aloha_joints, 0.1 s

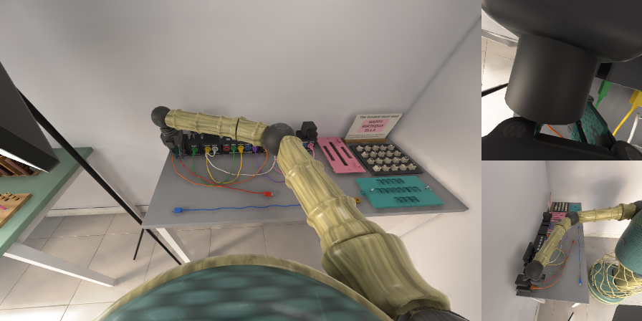R joints 84 -3 93 71 -103 -89 73, 784 288 61, 12 -1 -99, 0 -100 1, 19. Torso joints 593. Base. Camera 131 -4 645, 71 -3 -71, -5 -100 0
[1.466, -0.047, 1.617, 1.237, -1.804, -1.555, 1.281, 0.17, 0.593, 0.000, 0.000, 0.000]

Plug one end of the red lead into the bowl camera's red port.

[1.465, -0.048, 1.616, 1.233, -1.804, -1.555, 1.283, 0.26, 0.593, 0.000, 0.000, 0.000]
